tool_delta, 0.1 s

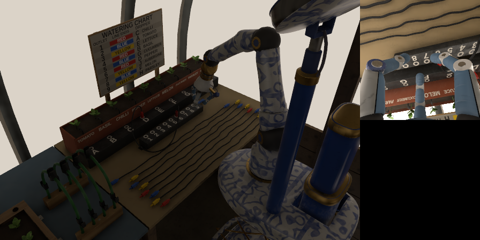R 77 902 1294, -20 97 11, -98 -19 -10, 45, tips 0 -30 147, 27 15 146, -26 15 147. Base. Camera 1037, -1 62 79, 100 1 0

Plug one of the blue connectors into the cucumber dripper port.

R489471495518501478499t500500500i501501500m499500500 B500500500
